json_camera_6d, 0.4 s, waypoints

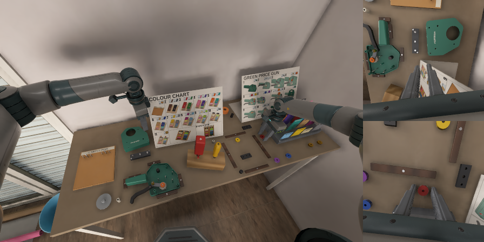R 497 91 917, 0 66 75, -26 -73 64, 39. L -180 25 731, 0 66 76, -44 -68 59, 18. Base. Camera 769, 0 -65 -76
{"right": {"position": [0.497, 0.091, 0.917], "rotation": [-0.966, 0.196, -0.166, -0.257, -0.728, 0.635], "gripper": 0.039}, "left": {"position": [-0.180, 0.025, 0.731], "rotation": [-0.900, 0.330, -0.286, -0.437, -0.680, 0.590], "gripper": 0.018}, "base": [0.000, 0.000, 0.000]}

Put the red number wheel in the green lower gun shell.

{"right": {"position": [0.497, 0.091, 0.917], "rotation": [-0.967, 0.196, -0.165, -0.256, -0.729, 0.635], "gripper": 0.000}, "left": {"position": [-0.180, 0.025, 0.731], "rotation": [-0.898, 0.331, -0.289, -0.439, -0.681, 0.586], "gripper": 0.018}, "base": [0.000, 0.001, 0.000]}
